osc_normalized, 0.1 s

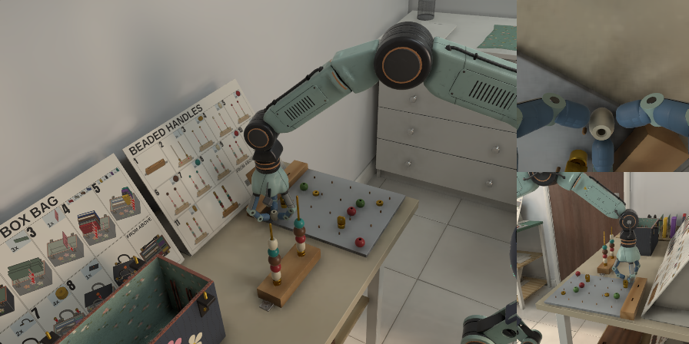R 614 23 820, -1 0 -100, 98 -22 -1, 25, tips 0 -20 133, 18 10 133, -18 10 133. Base. Camera 232 906 1610, 35 -75 -56, -93 -36 -10

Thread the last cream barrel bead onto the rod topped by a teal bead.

[0.000, 0.000, 0.000, 0.000, 0.000, 0.000, 0.76, 0.000, 0.008, 0.000, -0.012, -0.005, 0.001, 0.009, -0.011, 0.001, 0.000, 0.000, 0.000]
